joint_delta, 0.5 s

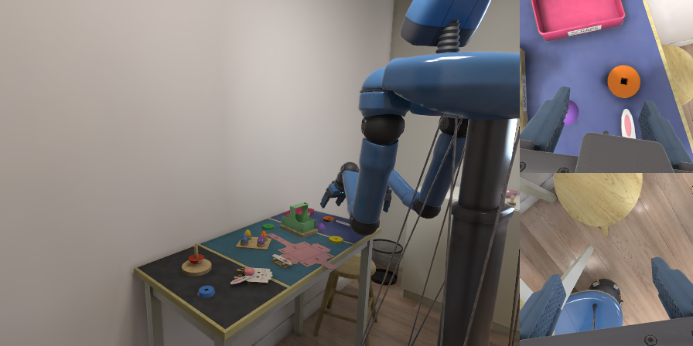R joints 21 10 105 1 -106 170, 488 -366 32, 14 -3 -99, -18 -98 1, 94. L joints -38 15 106 -15 -89 23, 536 -63 109, 55 -9 -83, -18 -98 -1, 78. Torso joints 646. Base. Camera -504 1023 554, 82 -54 -20, -55 -84 0

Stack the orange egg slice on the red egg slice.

R500500500500500500500 L500533343526642482500 B500500500
